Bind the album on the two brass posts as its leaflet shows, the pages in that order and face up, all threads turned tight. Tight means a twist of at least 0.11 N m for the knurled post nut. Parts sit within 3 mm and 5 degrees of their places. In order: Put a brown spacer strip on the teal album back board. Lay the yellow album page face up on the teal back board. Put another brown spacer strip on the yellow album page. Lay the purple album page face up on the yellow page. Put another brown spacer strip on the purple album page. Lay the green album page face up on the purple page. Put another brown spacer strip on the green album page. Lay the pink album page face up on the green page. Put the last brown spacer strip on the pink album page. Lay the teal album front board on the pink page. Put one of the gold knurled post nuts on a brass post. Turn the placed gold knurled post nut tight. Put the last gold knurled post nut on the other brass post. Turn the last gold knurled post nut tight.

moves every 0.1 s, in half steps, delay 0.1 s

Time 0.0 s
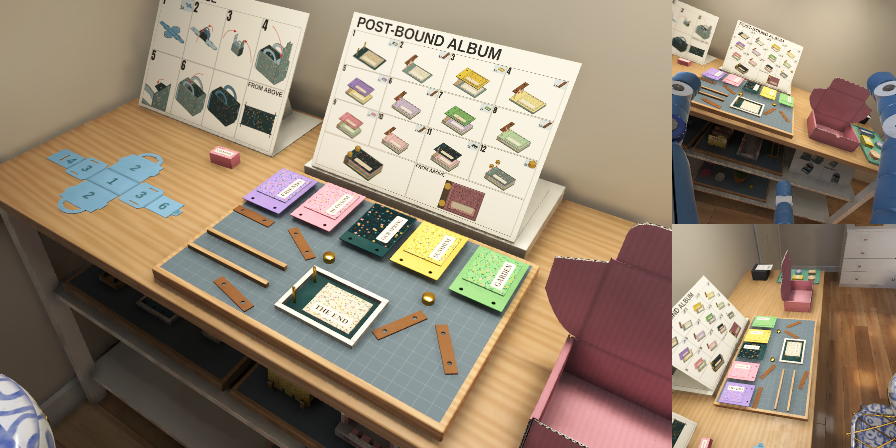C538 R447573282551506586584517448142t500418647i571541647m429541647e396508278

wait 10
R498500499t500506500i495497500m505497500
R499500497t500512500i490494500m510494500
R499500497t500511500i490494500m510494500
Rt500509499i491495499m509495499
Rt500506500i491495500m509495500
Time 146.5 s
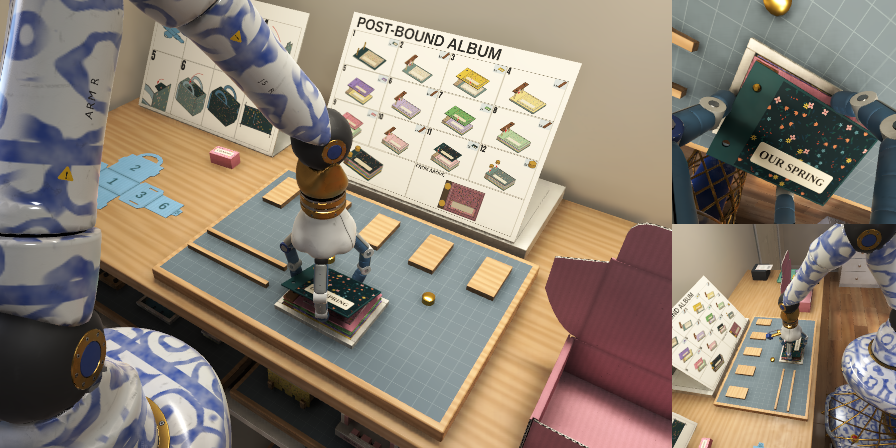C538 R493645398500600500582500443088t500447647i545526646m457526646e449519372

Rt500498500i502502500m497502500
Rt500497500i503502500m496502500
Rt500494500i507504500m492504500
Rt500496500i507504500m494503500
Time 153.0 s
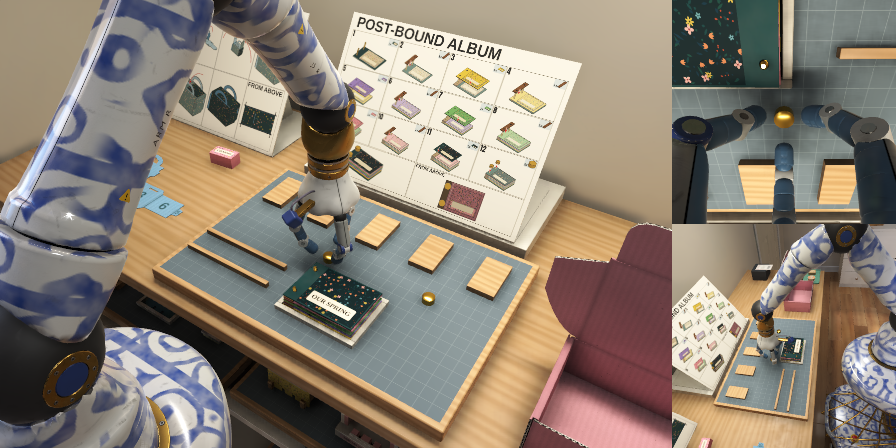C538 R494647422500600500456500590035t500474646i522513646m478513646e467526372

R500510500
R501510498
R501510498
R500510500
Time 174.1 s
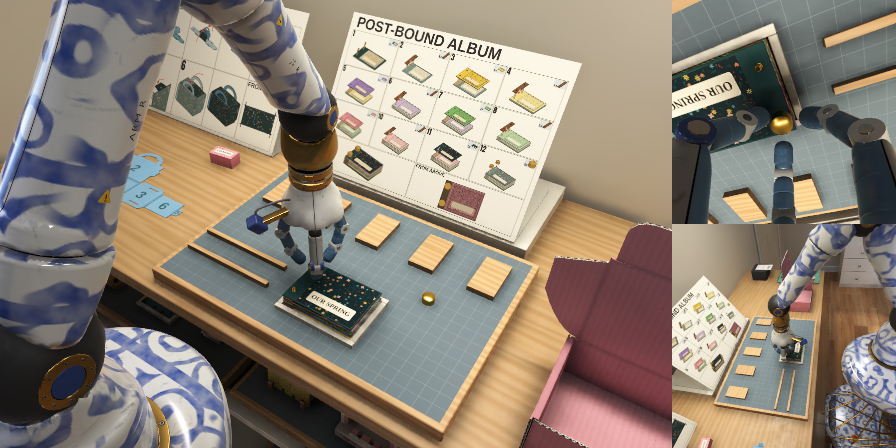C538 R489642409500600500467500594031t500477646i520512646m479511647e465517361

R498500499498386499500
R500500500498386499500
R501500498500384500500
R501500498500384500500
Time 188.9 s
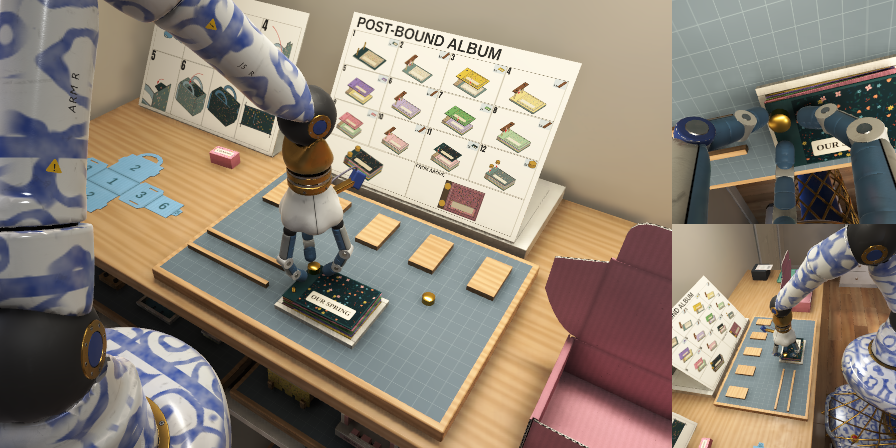C538 R488642407500600499532499405030t500476646i520511646m480512647e441521376

R500500500500388500500t500500501
R500500500499390502500
R502500501499390502500
R501498503499392502500
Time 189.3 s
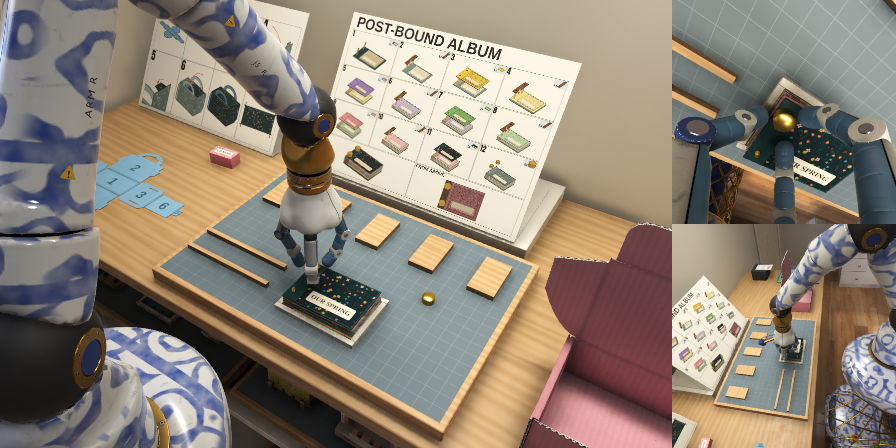C538 R488642407500600499591499459031t500476647i520511646m480512647e448519372

R499498502500390500500
R500500500500390500500
R500500500499390502500
R500500500499390502500
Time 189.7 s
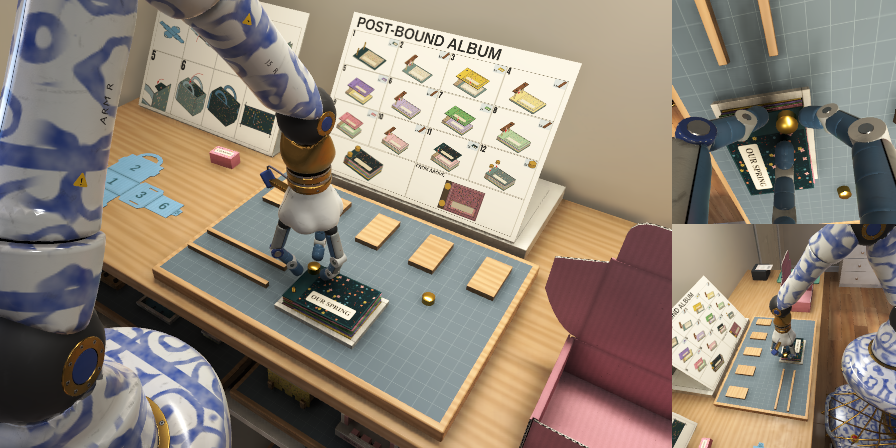C538 R488642408501600499592500538031t500476647i520511646m480512647e453518368

R500500500499392502500
R500500500499392502500
R500500500500392500500
R500500500500390500500
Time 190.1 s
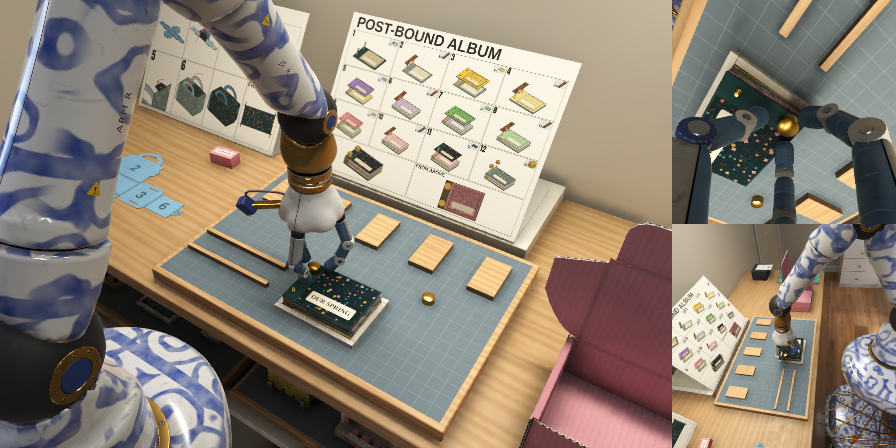C538 R488642408500600499536501593031t500476647i520511646m480512647e459517365

R500500500499390502500
R500500500499390502500
R500502500500400500500
R500502500500436500500
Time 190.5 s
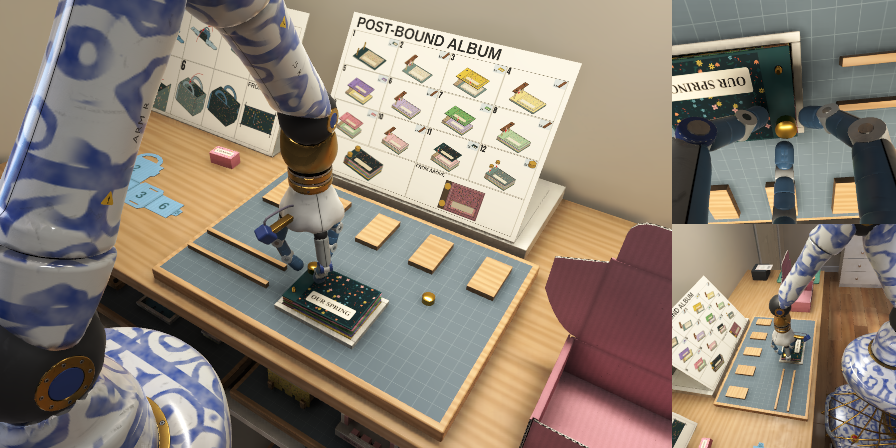C538 R488642408500600499456501590031t500476647i520511646m480512647e465517361

R500500500
hold
hold
hold
R501500503500500500500
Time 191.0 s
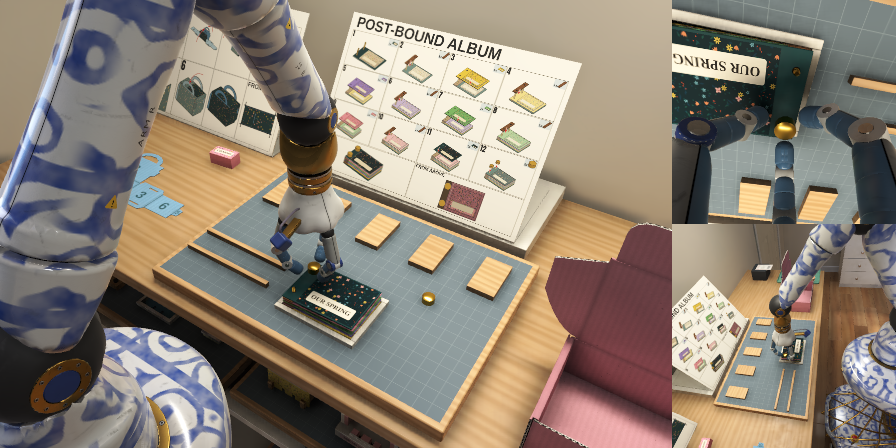C538 R488643408500600499440501580031t500476647i520511646m480512647e467517360

R500502504
R500504504
R499506502
R500500500
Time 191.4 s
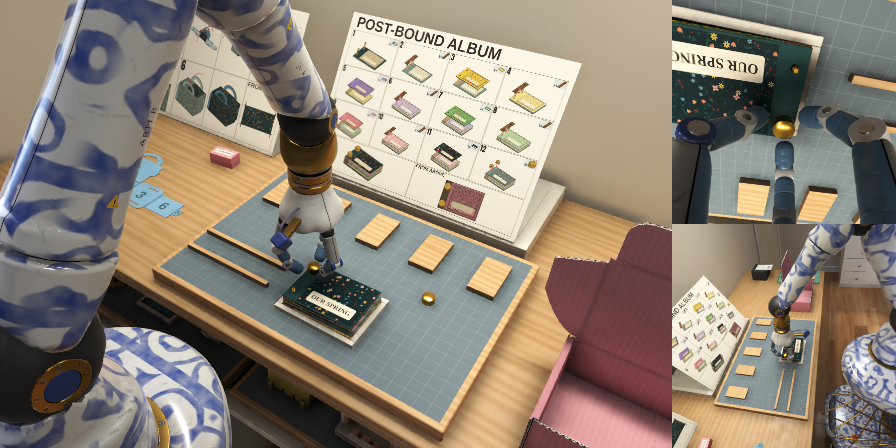C538 R488643408500600499440501580031t500476647i520511646m480512647e467518361

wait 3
Rt500501500
hold
Rm500499500
Rt500505500i496499501m504497500
Rt500505500
Rt500505500i496498500m505497500
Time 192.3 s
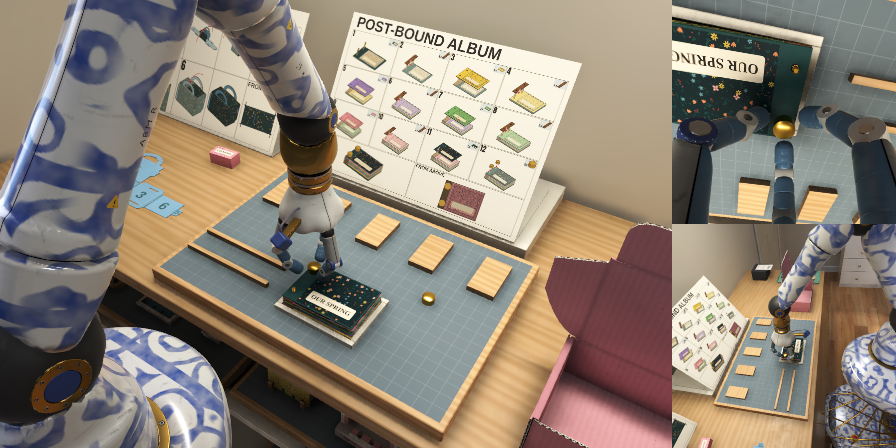C538 R488643408500600499440501580029t500478647i520511646m481511647e467518361

Rt500505500i495497500m505497500
Rt500505500i495497500m501500500
Rt500501500i495497500
Rt500506497i492495496m509495496
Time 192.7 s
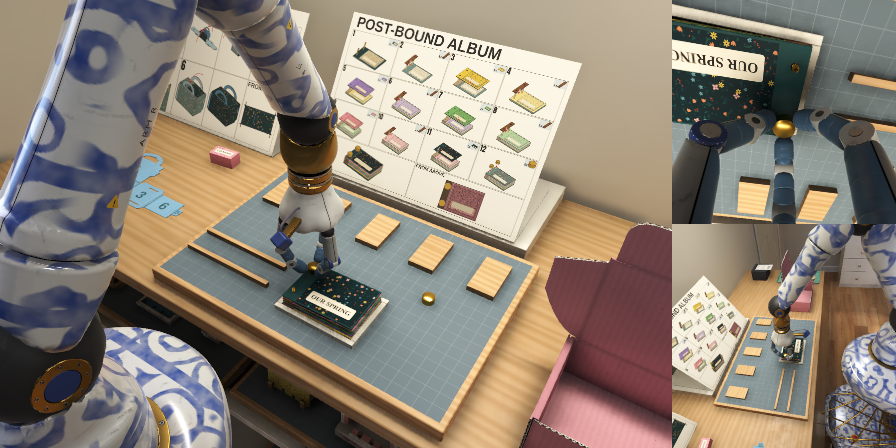C538 R488643408500600499440501580019t500484647i515509648m484509647e467518361

Rt500508496i491494494m512493494
Ri490493493
Rt500509496m513493494
R500500500500508500500t500509496i490493494m512493494
R500500500500522500500t500510495i489492493m513492493
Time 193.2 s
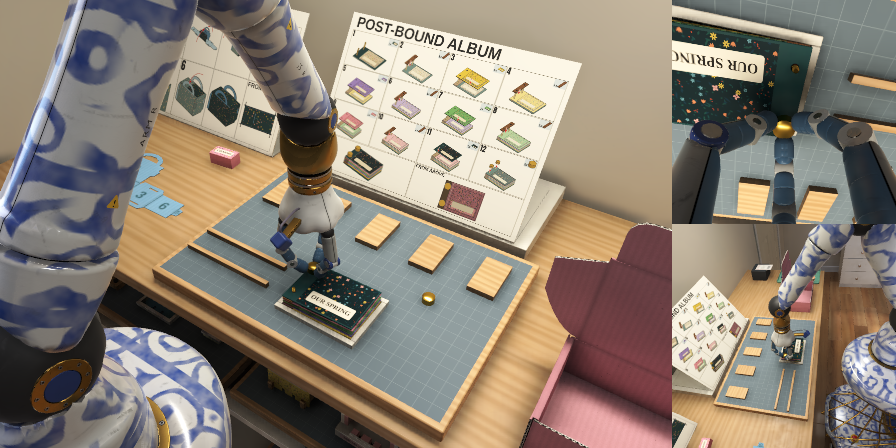C538 R488643408500600499440501580015t500485646i513509646m486508646e467518361

R498500499500528500500t500511495i487492493
R498502499500528500500t500512494i486492492m514490492
R500502500502530501500i485492491m514489491
R500500500502530501500t500513493i483492490m515488490
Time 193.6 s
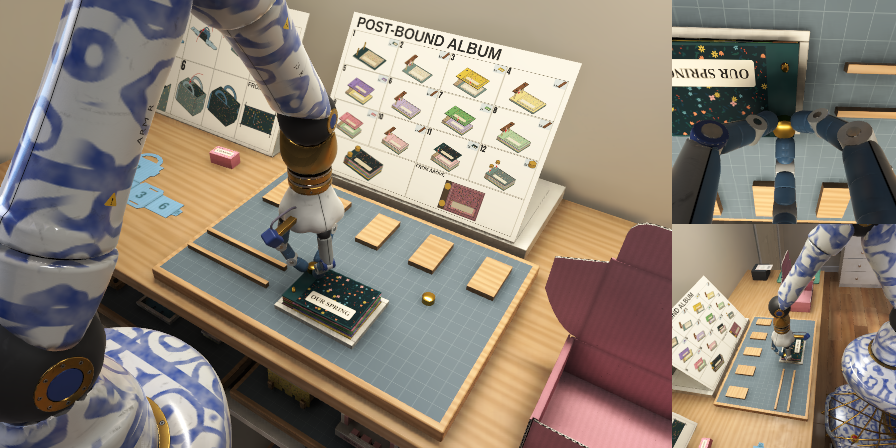C538 R488643408500600499456501590014t500485646i513508646m487509646e466518362

R500500500500530500500t500514493i482491490m516488490
R498502499500534500500i481491489m517487489
R500502500500536500500t500515492i480491488m518486488
R500500500500536500500t500516492i479490487m518485487
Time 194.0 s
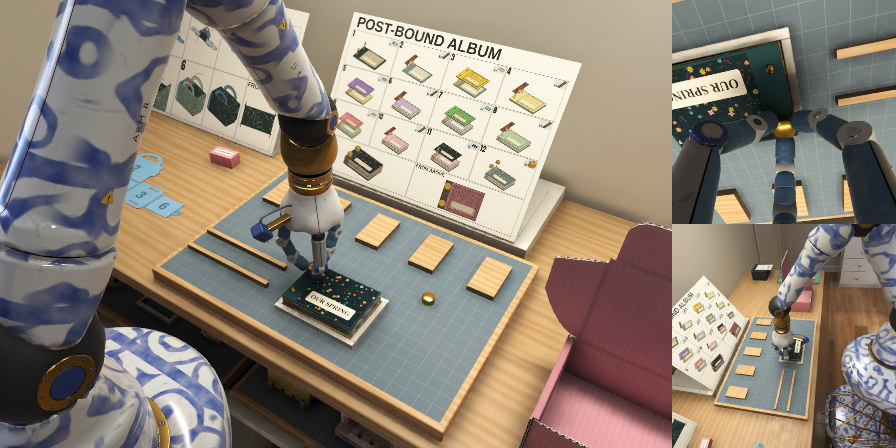C538 R488643408500600500478500598014t500486646i513508646m487509646e464518363

R500500500500536500500t500517491i478490486m519484486
R500502500500536500500i476490485m520484485
R500502500500538500500
R500500500500538500500t500518490i475489484m521483484
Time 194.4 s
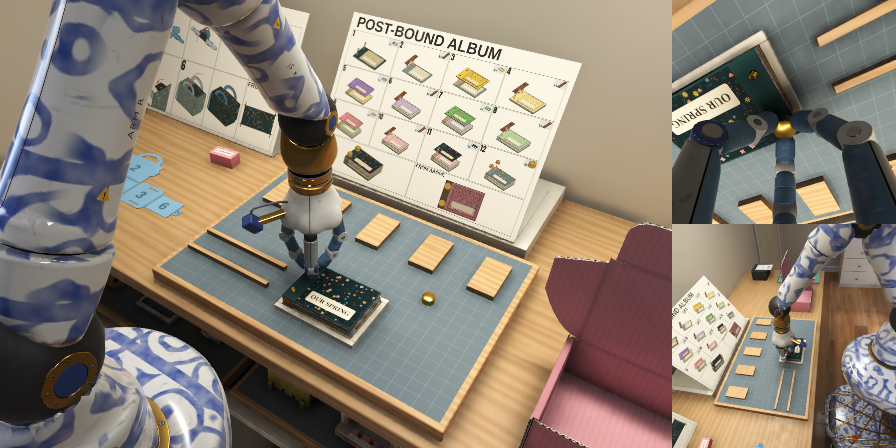C538 R488643408500600499504501600014t500486646i513508646m488509646e462518364

R500500500500538500500t500520489i474489483m522482483
R500500500500536500500t500520488i473488482m523481482
R500500500500536500500t500521488i472488481m524481481
R500502500501536498500t501522487i471488480m525480480
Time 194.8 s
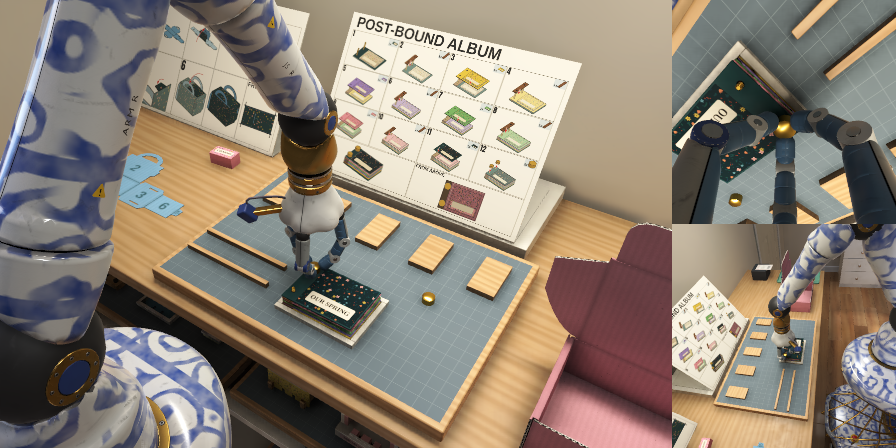C538 R488643408500600499531501595013t500486646i513507646m488509646e461518365

R500500500501532498500i470488479m525479479
R500500500502522501500t501523486i469487478m526479478
R500502500502514501500i468487477m527478477
R500500500500512500500t501524485m527478476
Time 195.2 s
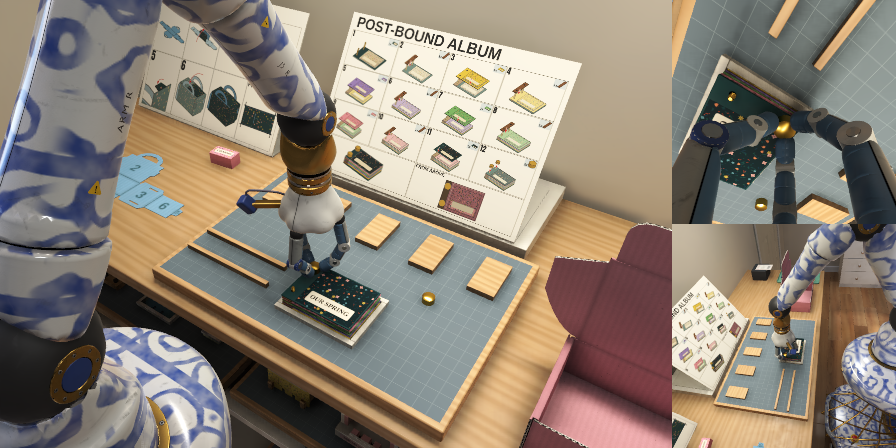C538 R488643408500600500552500585013t500486646i513507646m488509646e459518366

R500500500500512500500
R500500500500512500500
R500500500500512500500
R500500500500514500500
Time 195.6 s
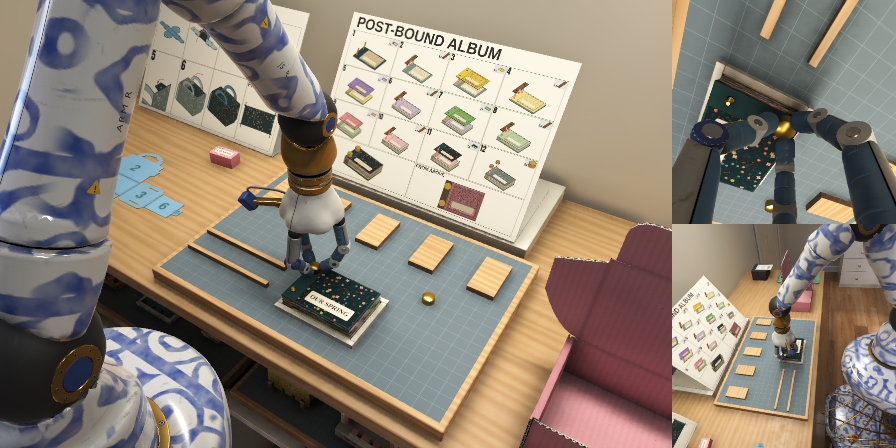C538 R488643408500600500558500581013t500486645i513508646m488508646e459518366

R500500500500514500500
R500502500500512500500
R500500500500512500500t501524485i468488476m527477476
R501500498500512500500
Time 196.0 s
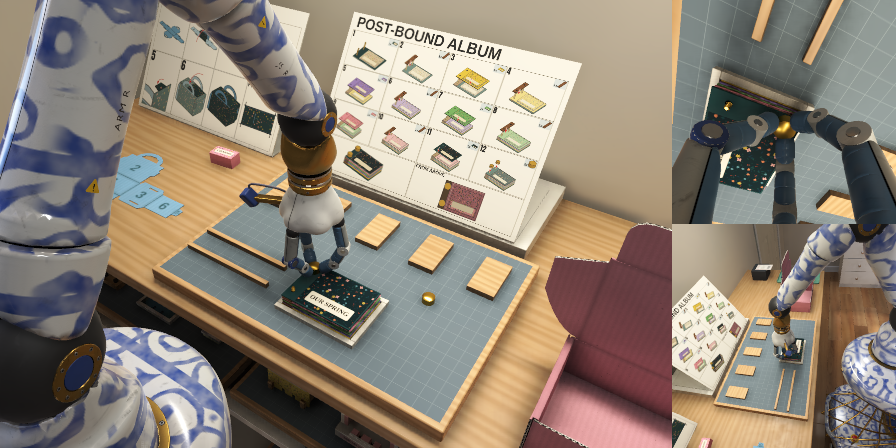C538 R488643409500600500566500575013t500486645i513507646m488509646e458518367

R501500498500514500500
R500500500500514500500
R498502499500512500500
R498500499500512500500
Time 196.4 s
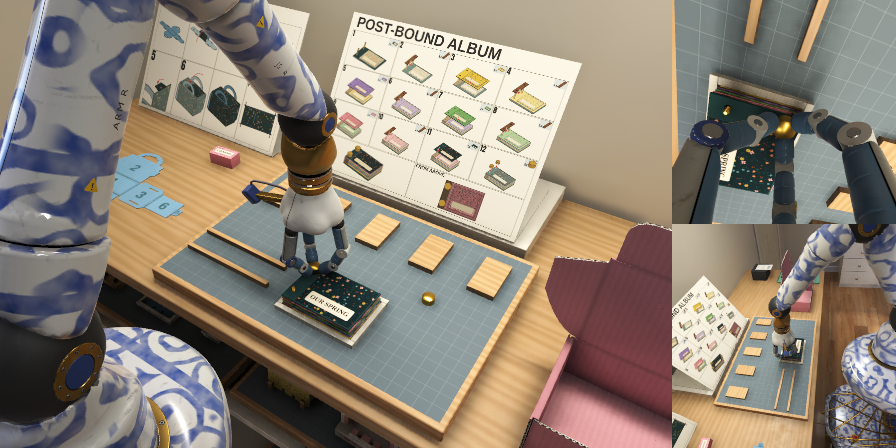C538 R488643409500600499572500569013t500486645i512508646m487508646e457518367

R501500498500512500500
R501500498500514500500
R500500500500520500500
R498502499500528500500
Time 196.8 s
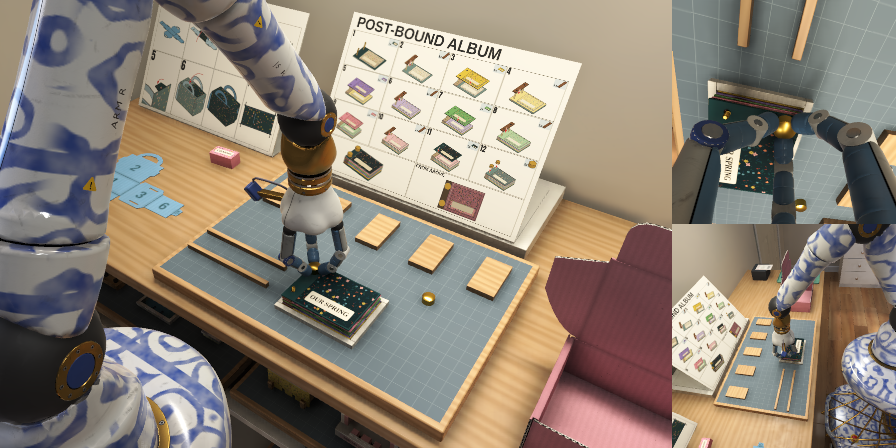C538 R488643408500600499578500562013t500486645i512509646m487507646e457518367

R499500497502534501500
R499500497502538501500
R501500498500538500500
R501502498500538500500
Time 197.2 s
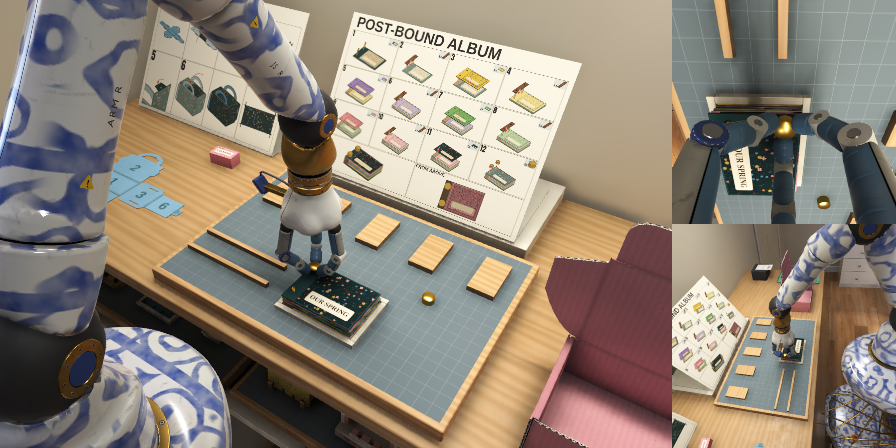C538 R488643408500600500591500542013t500486645i512509646m487507646e455518368

R499502497500538500500
R499500497500538500500
R499500497500530500500
R499500497500520500500
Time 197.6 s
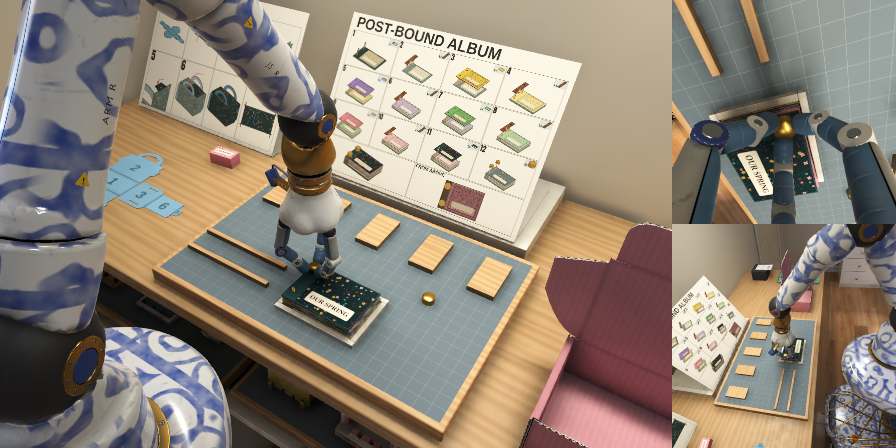C538 R488643409500600500599500516013t500486645i512509646m487507646e453518369

R499502497500516500500
R500500500500496500500
hold
Rt501523486i470486478m529480476
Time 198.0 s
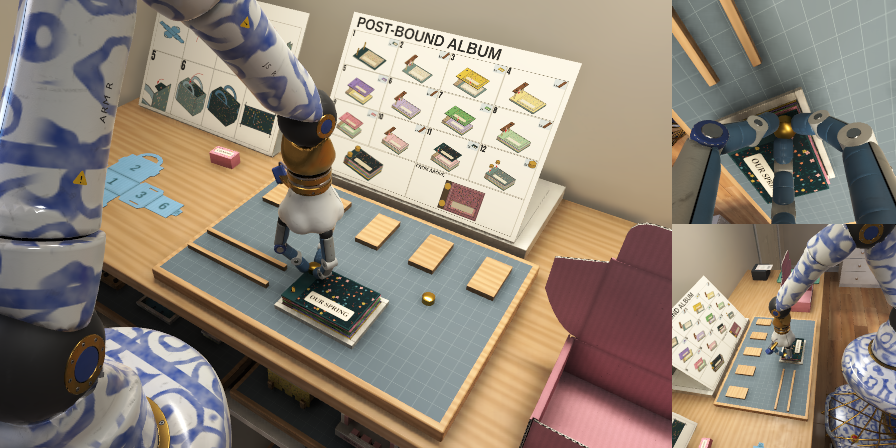C538 R488643409500600500600500508013t500486645i511509646m486507646e453518370

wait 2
Rt500513493i482491489m518488488
Rt500501499i498499499m502499499
R501496498t500499500i501500500m499500500
R501494498500494500500t500499500i501501500m499500500
R500494500500468500500t500499500i501501500m499500500
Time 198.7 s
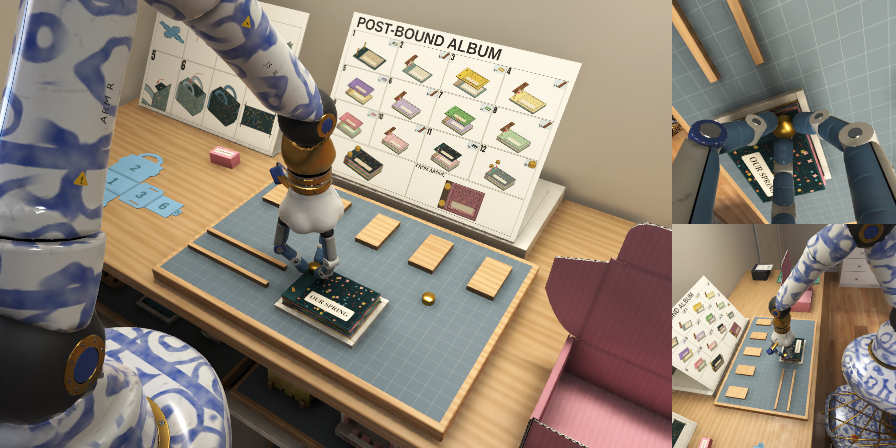C538 R488643408500600500599500511017t500484646i513510646m485508646e453518370

R500494500500438500500t500498499i501501499m498500499
R500496500500412500500t500494500i505502500m496503500
R498498499500396500500
R499500497500388500500t500496501i505501501m497503501
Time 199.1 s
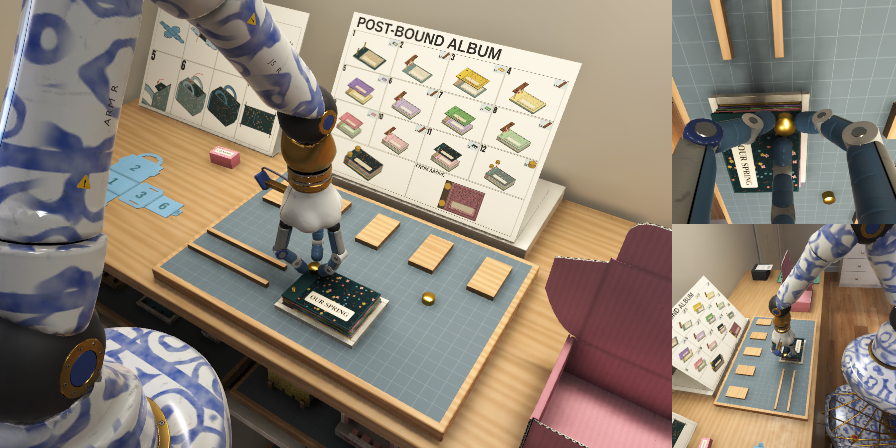C538 R488642408500600500587500549022t500481645i515511646m483508646e455517367

R501500498500386500500t500498501
R500500500500388500500m499501500
R500500500500388500500
R500502500500388500500
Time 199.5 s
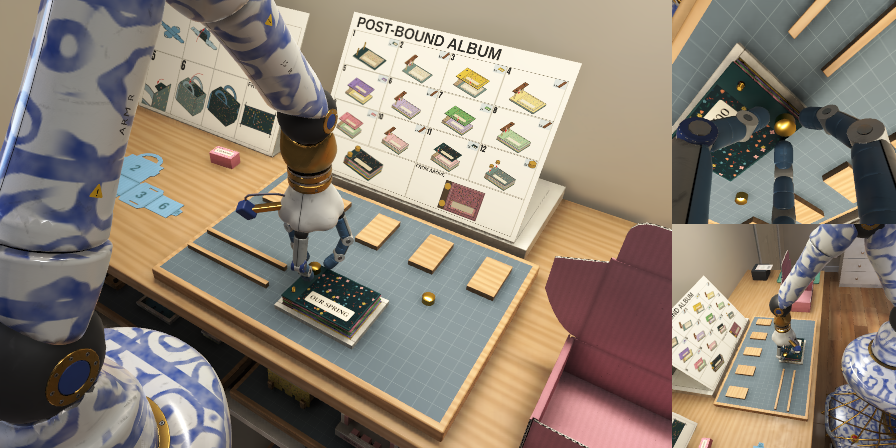C538 R488642408500600500522500597030t500477647i520512647m480511647e461517363

R500502500498396499500
R500500500498434499500
R500500500500476500500
hold
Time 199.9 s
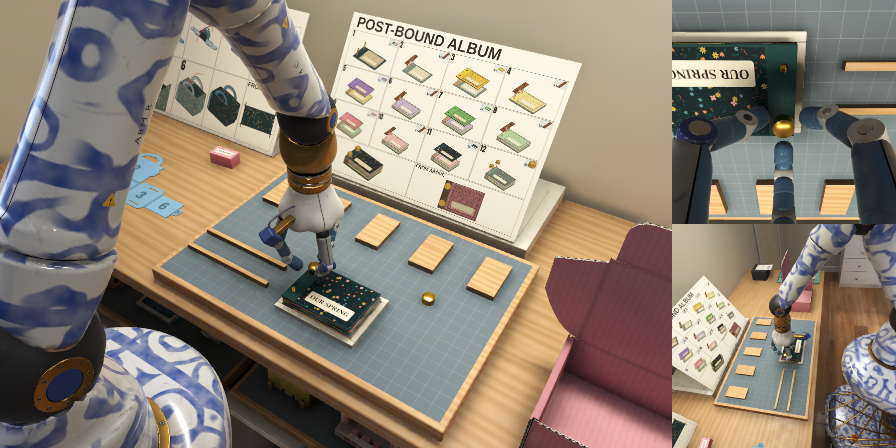C538 R488642408500600500454500589030t500477647i520512647m480511646e466517361

hold
hold
R500502500
R499504502
R501504503
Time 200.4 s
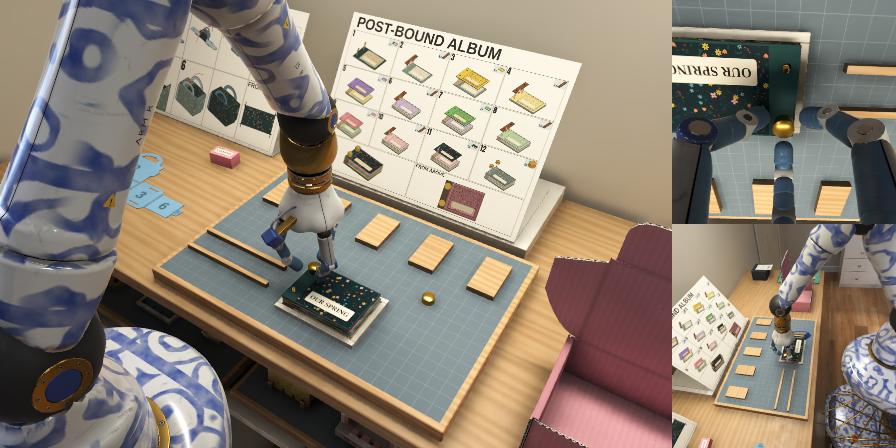C538 R488643408500600500453500588030t500477647i520512647m480511646e466517361

R502504501
R500500500
Rt500499500
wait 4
Rt500501500i498498500m502499500
Rt500504500i496497500m504498500
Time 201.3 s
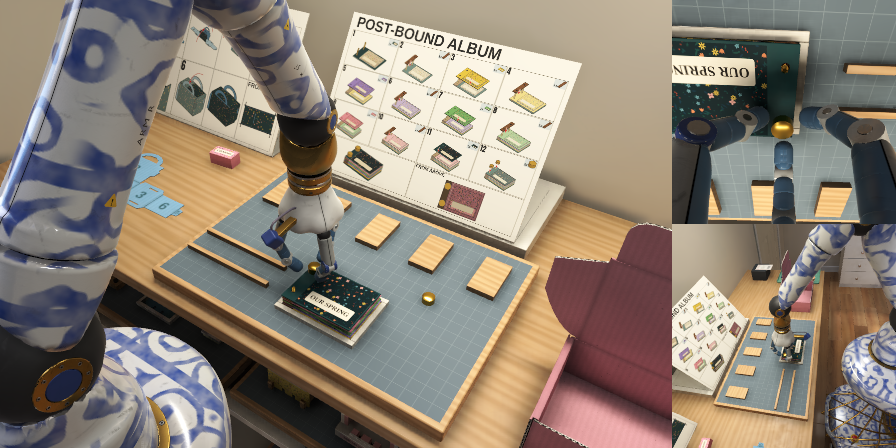C538 R488643408500600500453500588030t500477646i520512647m480511646e466518361

Ri496497500m504498500
Rt500504500i495497500m504498500
Rt500504500i495497500m504498500
Rt500504500i495497500m504498500
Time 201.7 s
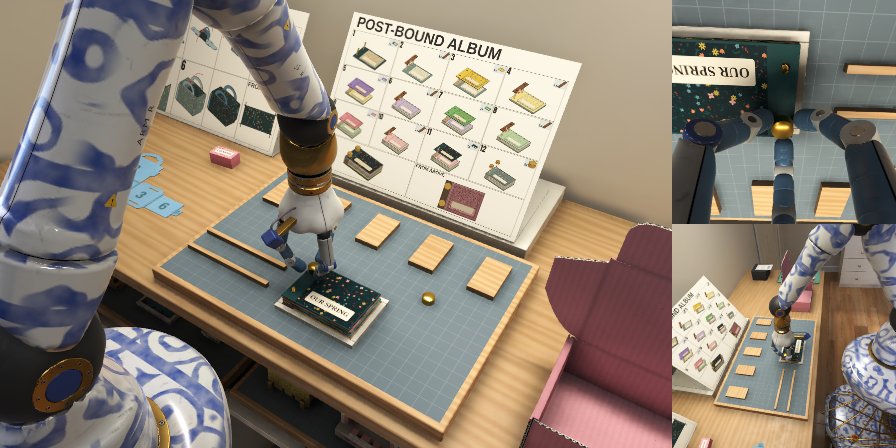C538 R488643408500600500453500588020t500481646i515509647m484509647e466518361

Rt500504500i495497500m501500500
Rt500504498i494497497m506497497
Rt500513493i482490488m518489489
Rt500522487i472483478m528483479
Rt500525485i470481474m531482476
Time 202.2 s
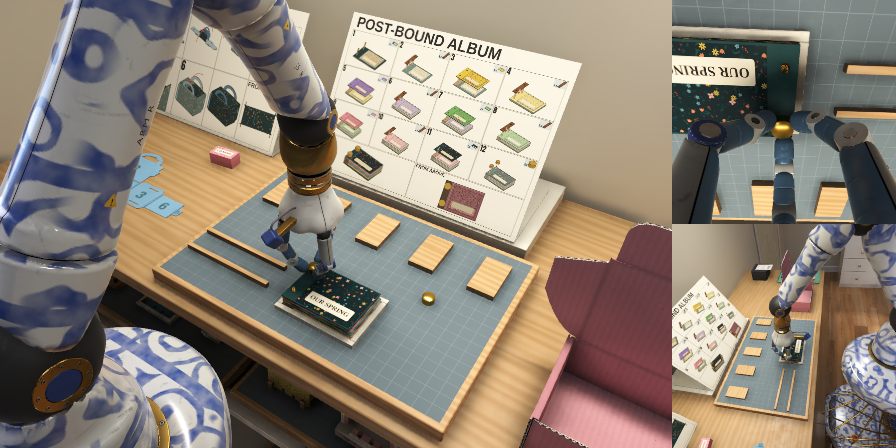C538 R488643408500600500453500588015t500484646i512508647m486508646e466518361

R501500498
Rt500524485m529483477
R500502500
Rm529482477
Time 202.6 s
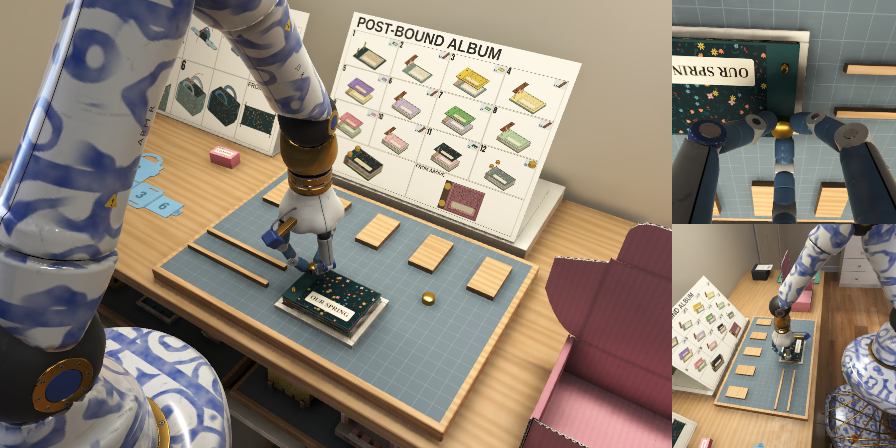C538 R488643408500600500453500588013t500485646i511508647m487508646e466518361

hold
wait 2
R500500500500502500500
R500500500500510500500
R501502498500520500500
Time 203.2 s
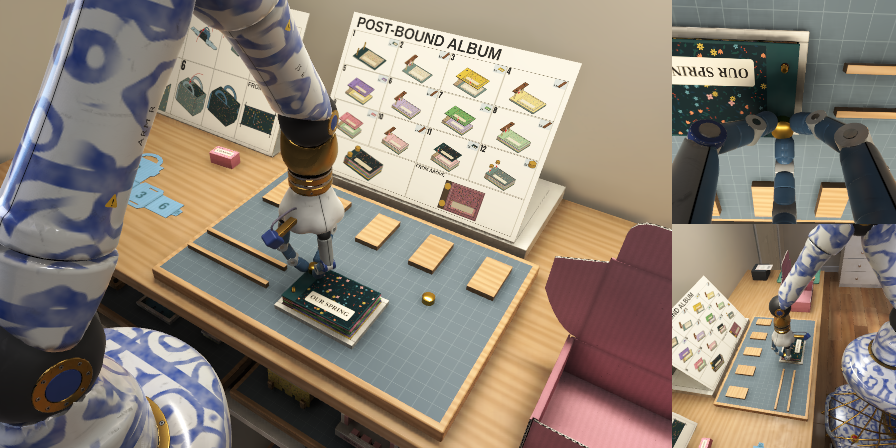C538 R488643408499600500453500589013t500485645i511508647m487508646e466518361

R500502500501526498500
R500500500499528497500
R500500500498528499500
R500500500500528500500t500523486m526479477
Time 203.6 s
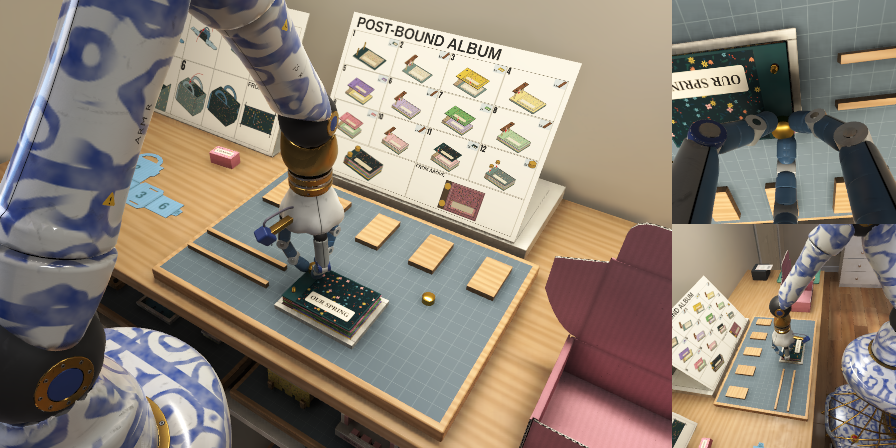C538 R488643408500600500469500595013t500485645i512506646m489510646e465518362

R500502500500526500500
R500500500500520500500t500518490i473487480m519480484
R500500500500518500500t500517491i474490483m517480486
R500500500500516500500t500520489i471489480m519478483
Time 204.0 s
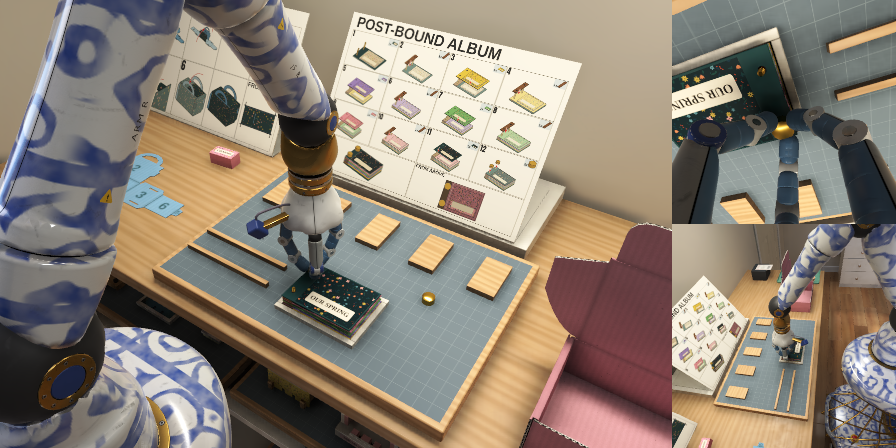C538 R488643408500600500487500599013t500485645i513503646m490511645e464518363

R498502499500516500500t500522487i468488477m522476480
R501502498500518500500t500523486i468488475m523474478
R501500498502516501500i468489476
R501500498502512501500i468490476m522473478
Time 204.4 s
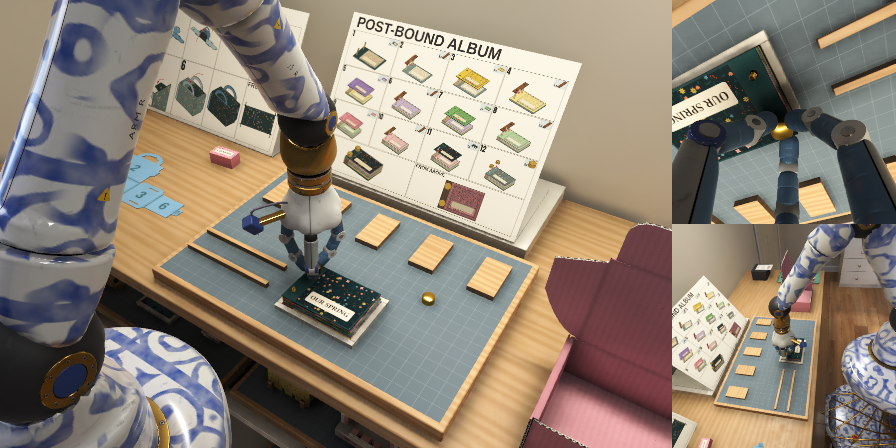C538 R488643409500600500499500600012t500485645i512502645m490511645e463518364

R501500498500508500500
R501500498500508500500i468491476m521471477
R501502498500508500500
R501500498500508500500t501523486i467493477m521470477
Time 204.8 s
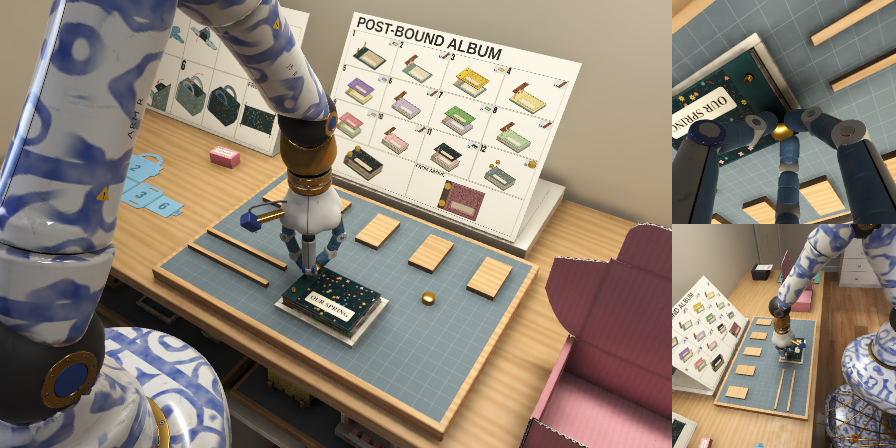C538 R488643409500600500506500600012t500485645i512502645m490512645e463518364

R501500498500508500500
R501502498500508500500t501523486m520469477
R501500498500508500500
R501500498500508500500t501523486i467494477m520468476
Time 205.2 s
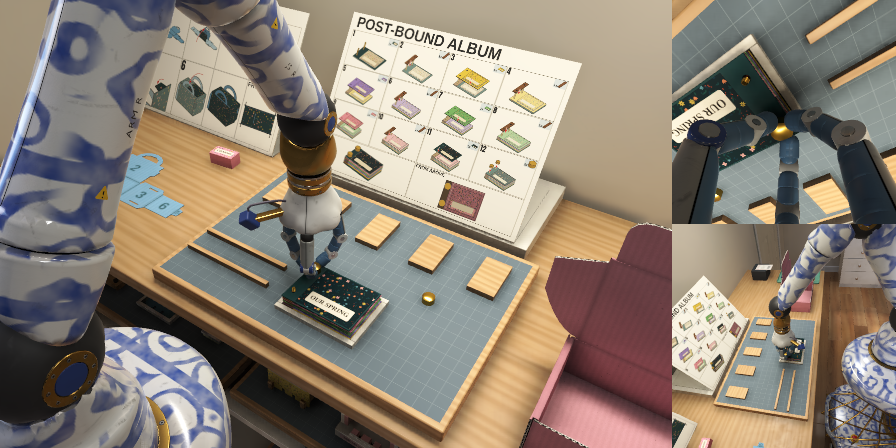C538 R488643409500600500511500599012t500485645i512503645m490512645e462518364

R500500500500498500500
Rt501523486i468494477m519467476
R501500498
Rt501524486i471491479
